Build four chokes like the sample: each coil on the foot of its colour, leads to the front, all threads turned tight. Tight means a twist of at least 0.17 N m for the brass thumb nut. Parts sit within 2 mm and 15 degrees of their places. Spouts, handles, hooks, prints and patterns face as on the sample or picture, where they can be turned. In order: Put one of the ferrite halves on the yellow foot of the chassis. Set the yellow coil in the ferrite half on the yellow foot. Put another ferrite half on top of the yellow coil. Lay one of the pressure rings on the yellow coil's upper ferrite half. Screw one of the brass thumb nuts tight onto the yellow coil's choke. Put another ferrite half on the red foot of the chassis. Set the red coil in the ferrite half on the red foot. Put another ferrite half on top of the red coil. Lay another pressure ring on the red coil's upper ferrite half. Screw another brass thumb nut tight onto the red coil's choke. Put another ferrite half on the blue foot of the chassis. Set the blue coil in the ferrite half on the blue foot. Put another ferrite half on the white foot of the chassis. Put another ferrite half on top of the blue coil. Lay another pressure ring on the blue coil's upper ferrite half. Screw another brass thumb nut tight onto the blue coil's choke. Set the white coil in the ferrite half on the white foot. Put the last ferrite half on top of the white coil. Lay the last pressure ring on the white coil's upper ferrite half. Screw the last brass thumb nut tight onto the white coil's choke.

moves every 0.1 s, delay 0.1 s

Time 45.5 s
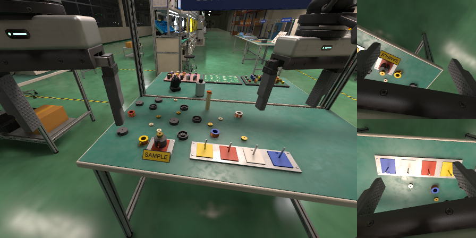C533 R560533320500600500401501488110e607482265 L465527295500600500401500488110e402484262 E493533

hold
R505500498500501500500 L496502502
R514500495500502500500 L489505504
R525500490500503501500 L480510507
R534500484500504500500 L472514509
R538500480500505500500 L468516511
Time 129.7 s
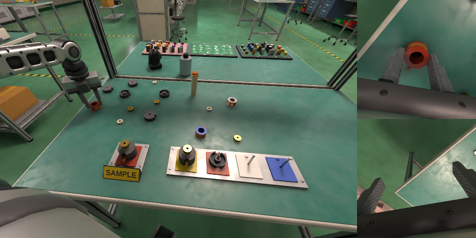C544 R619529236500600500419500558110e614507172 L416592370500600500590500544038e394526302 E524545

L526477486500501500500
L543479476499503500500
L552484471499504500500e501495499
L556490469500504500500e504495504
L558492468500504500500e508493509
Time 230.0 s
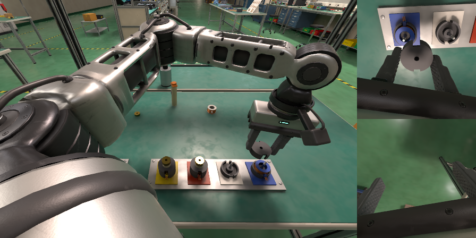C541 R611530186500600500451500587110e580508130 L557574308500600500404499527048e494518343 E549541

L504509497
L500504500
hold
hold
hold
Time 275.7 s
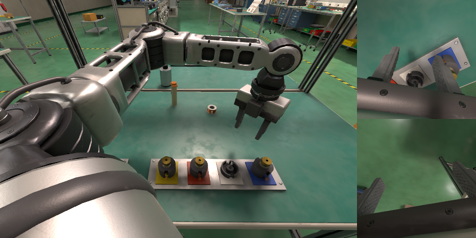C541 R611529185500600500451500587110e580509130 L554576330500600499572499431054e485522346 E549541

L483506558501470500500
L482507558500470500500
L483506558500471500500
L483507557501474500500
L483511555501477501500e498503500
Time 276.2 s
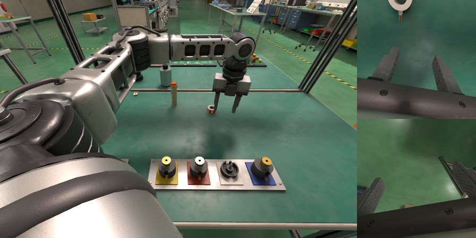C541 R611530185500600500451500587110e580509130 L545580362500600499598499479054e474524348 E549541

L486514545500482500500e502503500
L492516529500489500500
L497513514501495500500
L500506505
hold
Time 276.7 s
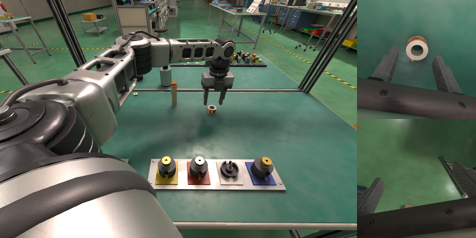C541 R611530186500600500451500587110e580509130 L539587379500600500600500503054e474526348 E549541

hold
L500500499500500500500
hold
L500504500
L501511499
L501515499
L500514499
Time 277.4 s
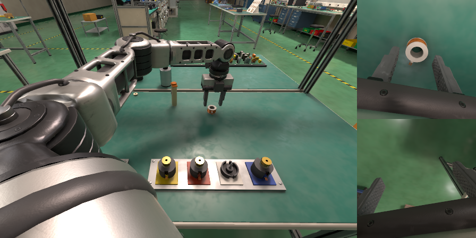C541 R611530185500600500451500587110e580509130 L540589379500600500600500503054e474528348 E549541

L500509500
L500504500
L500502500500500500480
hold
L500500500
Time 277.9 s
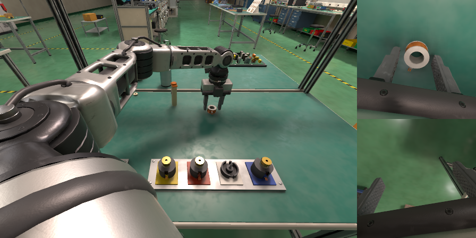C541 R611530185500600500451500587110e580509130 L540593379500600500600500503052e475529348 E549541

hold
L500495499
L500486498
L500477486500499500500
L500474466
L500476449500498500500e484488501
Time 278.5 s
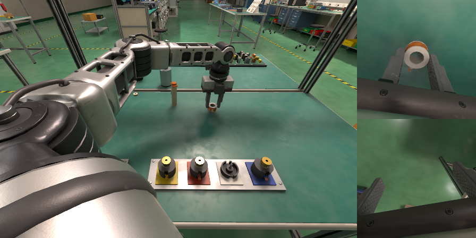C541 R611530185500600500451500587110e580509129 L540588376500600500600500504037e473527348 E549541

L500481441500497500500e486489500
L499486437500496500500e492492500
L499488436499496500500e497493499
L500486436499496500500
L500487436499497501500
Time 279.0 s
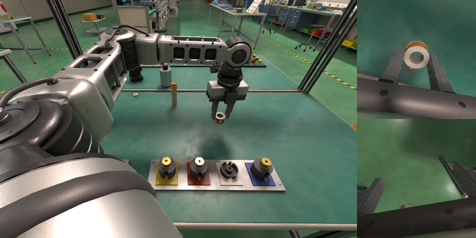C541 R611530186500600500451500587110e580509130 L539578346501600501600499509037e467522348 E549541

L500487436500497500500
L500489436500497500500
L500495443499497500500
L500505456
L500510472
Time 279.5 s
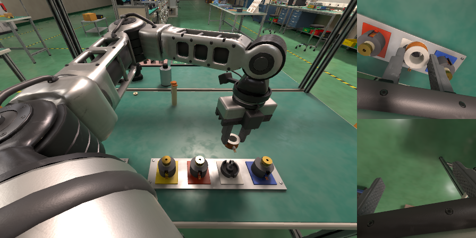C541 R611529185500600500451500587110e580508130 L539572313500600501599500515037e475518347 E549541

L500510488
L500507497
hold
hold
hold
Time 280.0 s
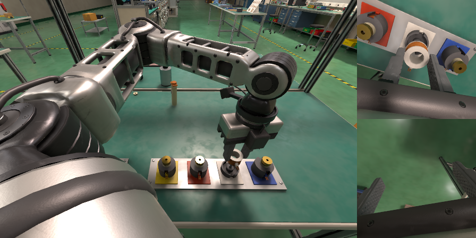C541 R611529185500600500451500587110e580508130 L539576305500600500599500515037e479519347 E549541

Re496495499 L501501500
L501502499
L501504499
L501505499
L500505500
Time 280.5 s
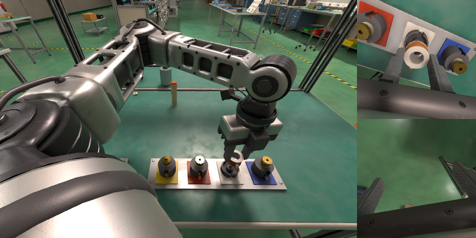C541 R611529185500600500451500587110e579507130 L539577305500600500599500515037e480520347 E549541

L500505500
L500506500
L500506500
L500505500
L500505500
